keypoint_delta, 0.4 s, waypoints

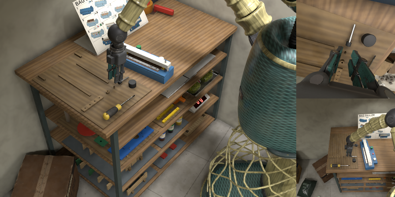R -149 1202 1372, -9 99 -10, 76 0 -65, 28. Base. Camera 1276, 0 70 71, 100 0 0

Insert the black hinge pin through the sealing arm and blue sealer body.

R504539504506501497500501504 B500500500
